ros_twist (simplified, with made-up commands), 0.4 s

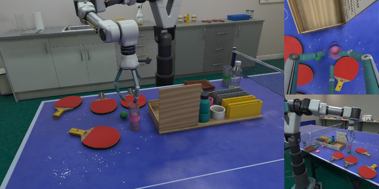R 469 -540 153, 0 0 -100, 47 -88 0, 47, tips 0 -30 199, 26 15 199, -25 15 199. Base. Camera 1212 -918 576, -78 45 -44, 52 85 -4

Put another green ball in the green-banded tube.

twist: {linear: {x: -0.161, y: -0.008, z: -0.101}, angular: {x: 0.01, y: -0.01, z: -0.20}}
gripper: {position: 0.047}
thumb: {thumb_x: 0.000, thumb_y: 0.000, thumb_z: 0.000}
index: {index_x: 0.000, index_y: 0.000, index_z: 0.000}
middle: {middle_x: 0.000, middle_y: 0.000, middle_z: 0.000}
cmd_vel: {linear: {x: 0.000, y: 0.000}, angular: {z: 0.000}}
